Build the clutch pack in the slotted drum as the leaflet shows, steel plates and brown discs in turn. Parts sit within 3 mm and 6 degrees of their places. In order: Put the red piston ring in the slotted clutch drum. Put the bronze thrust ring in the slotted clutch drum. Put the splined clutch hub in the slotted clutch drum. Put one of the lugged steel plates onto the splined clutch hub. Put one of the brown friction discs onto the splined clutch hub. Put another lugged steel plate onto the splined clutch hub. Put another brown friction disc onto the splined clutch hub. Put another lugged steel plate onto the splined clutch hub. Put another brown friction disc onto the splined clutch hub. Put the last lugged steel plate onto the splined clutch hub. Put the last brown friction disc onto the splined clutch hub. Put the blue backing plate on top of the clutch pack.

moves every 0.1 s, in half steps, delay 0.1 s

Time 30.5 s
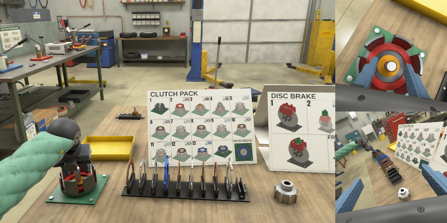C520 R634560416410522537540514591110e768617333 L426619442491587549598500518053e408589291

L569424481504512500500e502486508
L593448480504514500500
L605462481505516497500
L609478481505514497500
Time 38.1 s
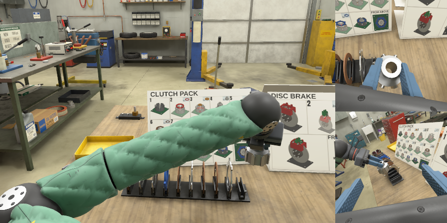C520 R635560416410522537540514591110e768616332 L560591425525572565593500464033e434584341

L388490513502490499500e448506432
L389492511502490499500e451506433
L389492511500488500500e456506435
L387492512501488502500e460506437
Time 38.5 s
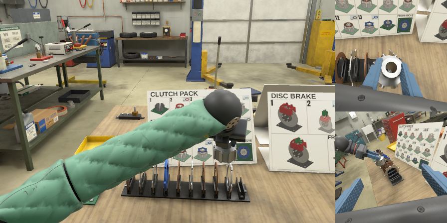C520 R635560416410522537540514591110e768616332 L536590428520572567596500471033e423585326

L390494513503490501500e465504439
L390496513502490499500e468504440
L390496513500488500500e472504445
L389498511500488500500e476504447
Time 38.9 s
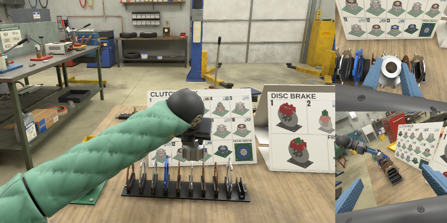C520 R635560416410522537540514591110e768616332 L513591432515572568598500479033e416585312

L394498511502488499500e480504452
L392498512503488501500e481504453
L390500513501488502500e484502459
L390502513500488500500
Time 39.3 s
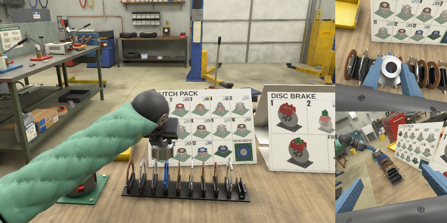C520 R634560416410522537540514591110e768616332 L490592435509571570599500487033e411585300

L392502512500488500500
L391502510500488500500
L391504510503488501500
L394506511503486501500
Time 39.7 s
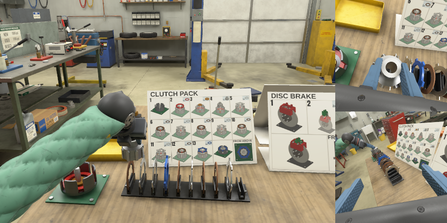C520 R634560416410522537540514591110e768616332 L468594438503571570600500495033e408586291

L392506512501486502500
L394508511500488500500e495498485
L392510512500488500500e496496488
L394512511500486500500
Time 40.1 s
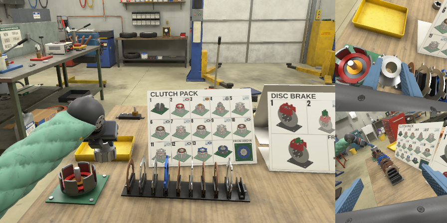C520 R634560416410522537540514591110e768616332 L445598441497572570600500504033e407586286

L402516509501486502500
L420522506503488501500
L439524504502490499500
L462522501500492500500
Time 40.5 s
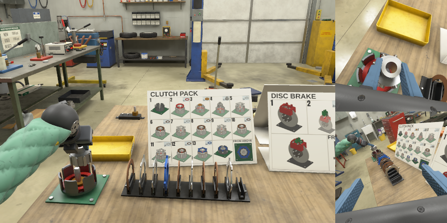C520 R634560416410522537540514591110e768616332 L427603443491571570599500513033e406587283

L484516499501494502500
L499506498
hold
L503490496500500500500
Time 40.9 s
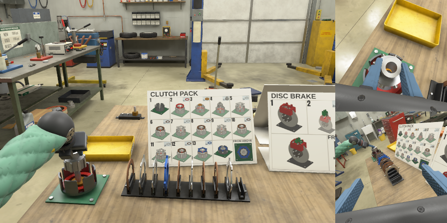C520 R634560416410522537540514591110e768616332 L424607444489571569599501516033e406587283

hold
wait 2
L503492496
L505492497
L507490496
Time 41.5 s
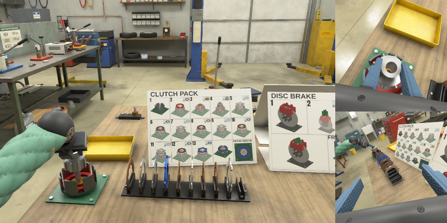C520 R634560416410522537540514591110e768616332 L424607444489572569599500516033e406587283

L507490496
hold
hold
L501500497502502499500
L501510497
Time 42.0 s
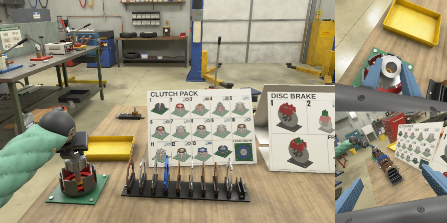C520 R634560416410522537540514591110e768616332 L425607444489572569599500516033e406587283

L500518496
L503522496503500501500
L503532496
L503538496
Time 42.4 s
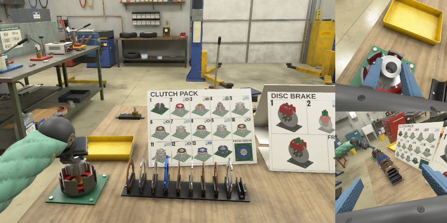C520 R634560416410522537540514591110e768616332 L425613443489571570599500515033e406588281

L503532496
L501524497500500500519
L502508499
hold
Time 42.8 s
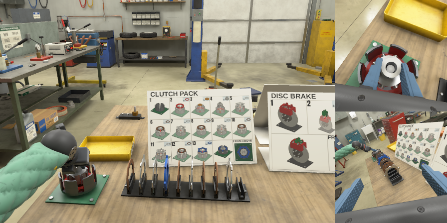C520 R634560416410522537540514591110e768616332 L425620444490571570599500515046e406589281

L503500496
L501498497
L501484493
L504464487498502501500
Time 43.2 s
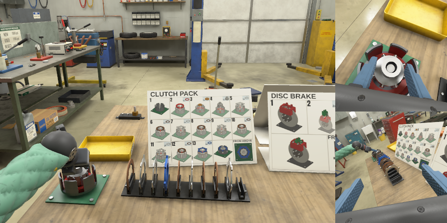C520 R634560416410522537540514591110e768616332 L425620443490571570599500515052e406589281

L513440478497508508500
L524426472494516514500
L539426471492524520500
L552442474489526523540
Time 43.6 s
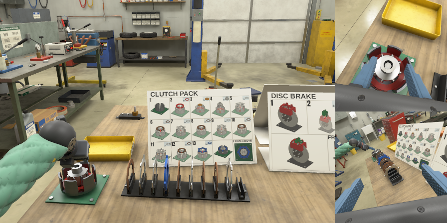C520 R634560416410522537540514591110e768616332 L428608439490572568600507507052e405587279

L567458478489526523540e504490525
L580468480489528523540
L589478485489528523537
L596488486489528523500
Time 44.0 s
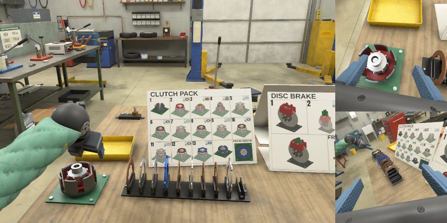C520 R634560416410522537540514591110e768616332 L442601435491575565596523487092e406585283

L601494487489528523500
L606500489489528523500e514500560
L609506490489528523500e518498567
L607508491489526523500e521500570
